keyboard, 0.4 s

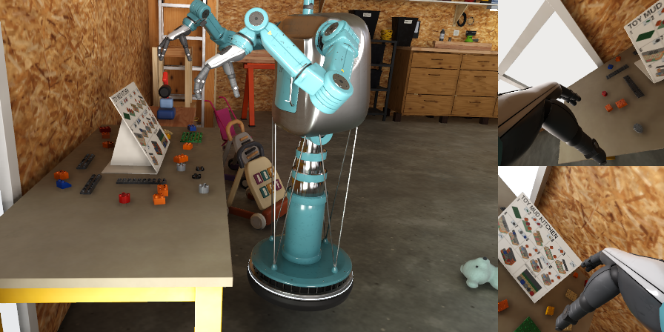R -302 135 1836, 0 100 0, -97 0 -26, 96, tips 15 -12 123, 21 106 124, 4 106 125. L -80 182 1215, 0 100 0, 91 0 41, 96, tips 15 12 123, 21 -106 124, 4 -106 125. Base. Camera 1223, 1 31 95, 100 -5 0

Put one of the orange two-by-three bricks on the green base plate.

R> d16 f48 w1 e1 x17 thumb 0 13 1 index 0 -14 1 middle 0 -13 0
